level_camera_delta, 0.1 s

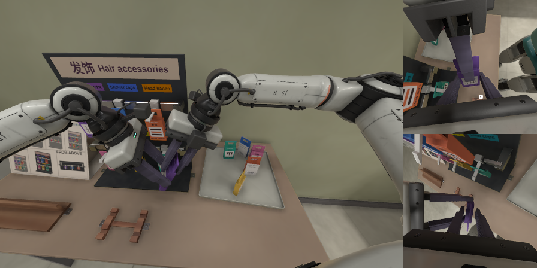R -86 315 245, -49 87 -10, 85 50 17, 33. L -106 334 241, 42 91 7, 20 -1 -98, 57. Base. Head -18 38. Camera 577, 0 62 79, 100 0 0

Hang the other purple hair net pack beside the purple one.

R501497501 L500500500500500500496 B500500500
